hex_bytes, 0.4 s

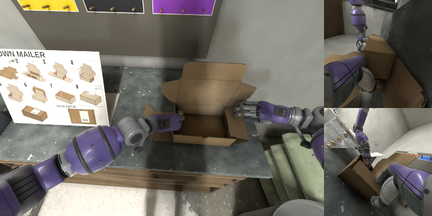R 315 487 309, -48 77 41, -82 -57 10, 40, tips 16 22 124, 20 75 125, 4 78 125, -12 83 121. L 51 532 325, 23 67 70, -97 22 12, 0, tips 15 -45 122, 21 -55 124, 4 -57 124, -13 -59 122. Base. Head -2 54. Camera 558, 0 81 58, 100 0 0

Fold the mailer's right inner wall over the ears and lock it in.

8799E78F992B6607697237FA7C880A80584C80A8008008038007D8800800800800800800800FFF800800800800800800800800800800800800800800800800800
